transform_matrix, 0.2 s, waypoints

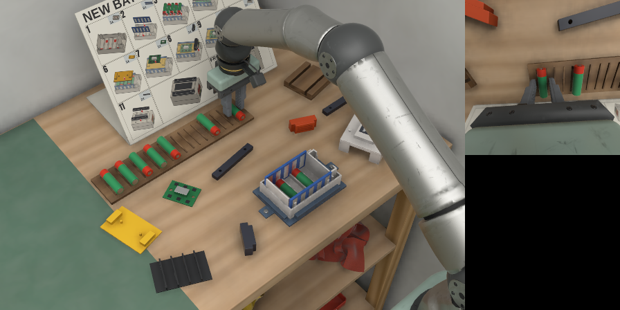R 713 -82 27, 0 0 -100, -1 100 0, 26. Base. Camera -104 582 1065, 51 -41 -75, -63 -78 0
matrix: -1.000 -0.013 0.001 0.713 -0.013 1.000 -0.001 -0.082 -0.001 -0.001 -1.000 0.027; gripper: 0.026
base: 0.000 0.000 0.000

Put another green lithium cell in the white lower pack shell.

gripper: 0.013
